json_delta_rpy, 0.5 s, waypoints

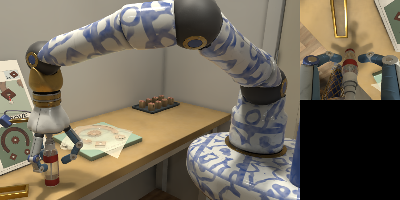R 465 345 52, 0 0 -100, 26 -97 0, 43, tips 0 -30 133, 25 15 132, -26 15 133. Base. Camera -24 780 383, 45 -85 -26, -88 -48 3

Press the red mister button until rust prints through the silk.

{"arm": {"position": {"x": 0.6, "y": -0.9, "z": -11.5}, "rotation": {"roll": 0.1, "pitch": -0.3, "yaw": 0.0}, "thumb": {"thumb_x": 0.0, "thumb_y": 0.3, "thumb_z": -1.0}, "index": {"index_x": 0.3, "index_y": -0.6, "index_z": -0.1}, "middle": {"middle_x": 0.0, "middle_y": 0.1, "middle_z": -0.1}}, "base": {"forward": -0.1, "left": 0.1, "turn_left": 0.0}}
